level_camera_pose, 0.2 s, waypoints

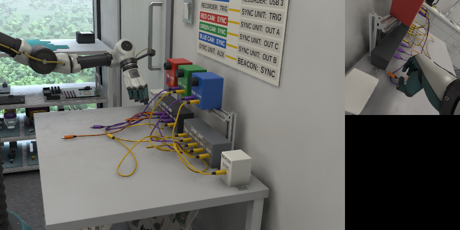R -95 447 1470, 17 98 6, 34 0 -94, 7, tips 18 31 106, 18 62 108, 6 44 74, -10 40 66, -22 39 60. Base. Camera 494, 1 31 95, 100 -3 0
R476612617517598506534500406007t500500500i500500500m500500500r500500500l500500500 B500500500

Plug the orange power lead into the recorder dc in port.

R476616618517598506535500406007m499500500
